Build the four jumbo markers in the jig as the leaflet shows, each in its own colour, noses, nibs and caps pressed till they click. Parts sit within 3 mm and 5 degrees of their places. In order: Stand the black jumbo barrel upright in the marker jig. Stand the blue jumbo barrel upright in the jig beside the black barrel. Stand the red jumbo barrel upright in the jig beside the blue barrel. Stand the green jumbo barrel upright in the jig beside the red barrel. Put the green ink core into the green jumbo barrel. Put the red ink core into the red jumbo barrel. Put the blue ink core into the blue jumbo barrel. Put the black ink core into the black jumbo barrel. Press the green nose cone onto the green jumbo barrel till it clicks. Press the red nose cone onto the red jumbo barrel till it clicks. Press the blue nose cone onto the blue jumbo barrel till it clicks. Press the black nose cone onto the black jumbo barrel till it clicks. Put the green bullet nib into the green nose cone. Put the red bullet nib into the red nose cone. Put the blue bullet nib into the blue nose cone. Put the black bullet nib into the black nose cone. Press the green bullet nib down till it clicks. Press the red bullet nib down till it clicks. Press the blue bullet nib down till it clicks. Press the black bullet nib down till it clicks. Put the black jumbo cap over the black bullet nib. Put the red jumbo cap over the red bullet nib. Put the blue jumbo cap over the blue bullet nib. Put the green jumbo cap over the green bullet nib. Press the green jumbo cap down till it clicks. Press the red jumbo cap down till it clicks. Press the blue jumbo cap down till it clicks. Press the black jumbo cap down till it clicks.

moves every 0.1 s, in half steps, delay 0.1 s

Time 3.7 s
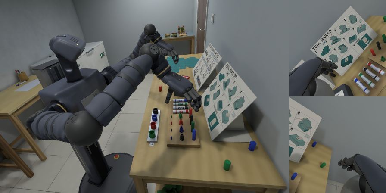C531 R526585374500600500591500458096t515488623i521606624m504606625r487607622l472604602e452565328 L527585492500600500409500542096t515512623i521394624m504394625r487393622l472396602e469590549

hold
R500496500 L500496500
R500490500e500490500 L500490500e500490500
R500478500e500478500 L500478500e498478500
R498468500e500468498 L498468500e498468500
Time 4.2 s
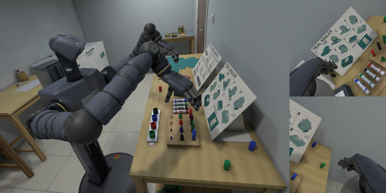C531 R526584374500600500591500458096t515488623i521606624m504606625r487607622l472604602e452564328 L527584492500600500409500542096t515512623i521394624m504394625r487393622l472396602e469589548

R498460500e500460498 L498460500e500460500
R498452498e500454500 L498452500e500454500
R500446500e500450502 L500446500e504450499
R500448500e500450502 L500448500e504452499
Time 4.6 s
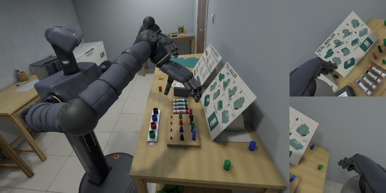C531 R526574374500600500591500458096t515488623i521606624m504606625r487607622l472604602e452555328 L527573492500600500409500542096t515512623i521394624m504394625r487393622l472396602e469580548

R500452500e500454502 L500452500e502454498
R500460500e500460500 L500460500e500458500
R500460500e500460500 L500462498e500460500
R500460500e500460500 L498458498e500458500
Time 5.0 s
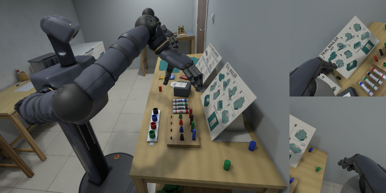C531 R526564374500600500591500458096t515488623i521606624m504606625r487607622l472604602e452545329 L527564492500600500409500542096t515512623i521394624m504394625r487393622l472396602e469570548

R500458500e500458500 L498456500e500458500
R498458500e500458500 L500458500e500458500
R498460500e500460498 L500460500e498460500
R500458500e500458500 L500458500e500458500
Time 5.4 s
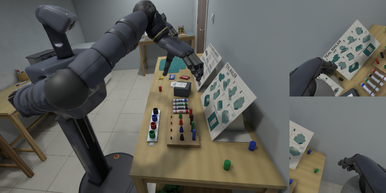C531 R526554374500600500591500458096t515488623i521606624m504606625r487607622l472604602e452535329 L527553492500600500409500542096t515512623i521394624m504394625r487393622l472396602e470561548

R500458498e500458500 L500458500e500458500
R500458500e500458500 L498458500e500458500
R500458500e500458500 L498458500e500458500
R500458500e500458500 L500458500e500458500
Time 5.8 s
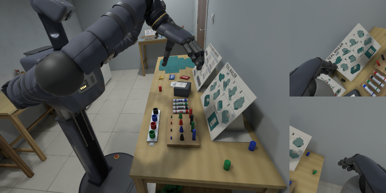C531 R526544374500600500591500458096t515488623i521606624m504606625r487607622l472604602e452526329 L527544492500600500409500542096t515512623i521394624m504394625r487393622l472396602e470551548

R498458500e500458500 L500458500e500458500
R498460500e500460500 L500460500e500460500
R500466500e500464498 L500466500e498464502
R500476500e501470496 L500474500e493470503
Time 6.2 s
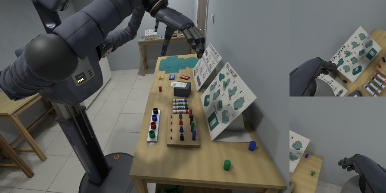C531 R526535374500600500591500458096t515488623i521606624m504606625r487607622l472604602e452517329 L527535492500600500409500542096t515512623i521394624m504394625r487393622l472396602e469542548

R500486500e499482496 L498486500e495482503
hold
hold
hold
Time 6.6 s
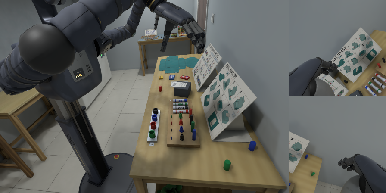C531 R526533374500600500591500458096t515488623i521606624m504606625r487607622l472604602e452513328 L526533492500600500409500542096t515512623i521394624m504394625r487393622l472396602e469538549

hold
hold
B501500503
B503500514
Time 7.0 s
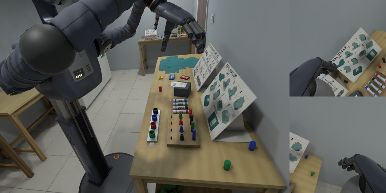C531 R526533374500600500591500458096t515488623i521606624m504606625r487607622l472604602e452513328 L527532492500600500409500542096t515512623i521394624m504394625r487393622l472396602e469538549

B507500531
B510500547
R505500505 L503502505 B512501558
B514501563
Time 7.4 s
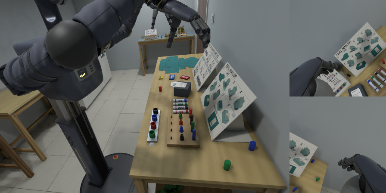C531 R534533387500600500595500468096t515488623i521606624m504606625r487607622l472604602e463513332 L522532504500600500405500532096t515512623i521394624m504394625r487393622l472396602e461538553

L499500504 B514501561
B512501554
B509500542
L497496496 B505500525
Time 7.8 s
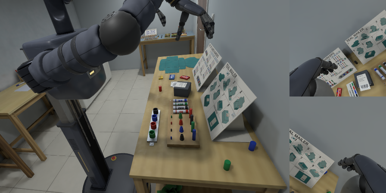C531 R545533412500600500599500485096t515488623i521606624m504606625r487607622l472604602e485512345 L512533525500600500401500515096t515512623i521394624m504394625r487393622l472396602e442538562

hold
R497498494 L498498495
hold
R499500497
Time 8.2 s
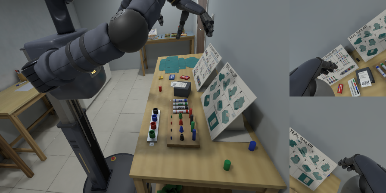C531 R546533415500600500599500488096t515488623i521606624m504606625r487607622l472604602e490512349 L510532527500600500401500512096t515512623i521394624m504394625r487393622l472396602e437538563

L502500501
hold
hold
hold
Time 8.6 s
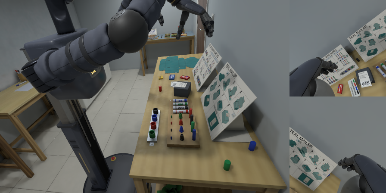C531 R546533415500600500599500488096t515488623i521606624m504606625r487607622l472604602e490512348 L510532527500600500401500512096t515512623i521394624m504394625r487393622l472396602e438538563

hold
hold
Li501500500r500513502l500503502
Li502500500m501500500r501546492l502524507
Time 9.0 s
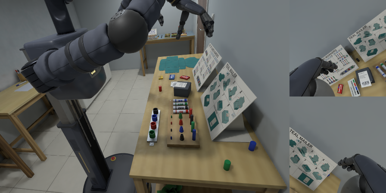C531 R546533415500600500599500488096t515488623i521606624m504606625r487607622l472604602e490512348 L510532527500600500401500512096t515512623i521394624m504394625r487393622l472396602e438538563

Lm502500500r502562468l506556494
Li502500500r502552450l507562465
Lr501522455l505540454
Lr501505476l502511463
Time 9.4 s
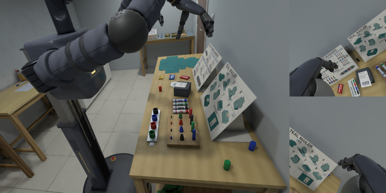C531 R546533415500600500599500488096t515488623i521606624m504606625r487607622l472604602e490512348 L510532527500600500401500512096t515512623i523395624m506394625r489459584l478459586e438538563

Ll500500487
Lr501500498l501500497
L500500500r500500498l500500498
L500504504r500500498l500499497
L498510512499500502500r500500498
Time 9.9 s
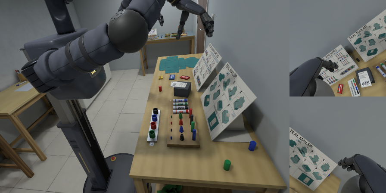C531 R546533415500600500599500488096t515488623i521606624m504606625r487607622l472604602e490512349 L510532527500600500401500512096t515512623i524395624m506394625r490460569l479462562e438538563

L498516520498502504500r500500498
L497522526498504504500
Re500500500 L496530532498504504500e488528500
L497538535497506505500e489538499
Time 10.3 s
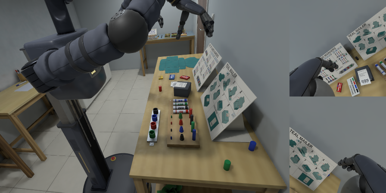C531 R546533415500600500599500488096t515488623i521606624m504606625r487607622l472604602e490512349 L510536531498600499401498513096t515512623i524395624m506394625r490460567l478461560e435541563

L499546536494508506500e490540497
L500554534494510506500e491544495
L502564530493512505500e493552492
L504574523492516507500e497558489
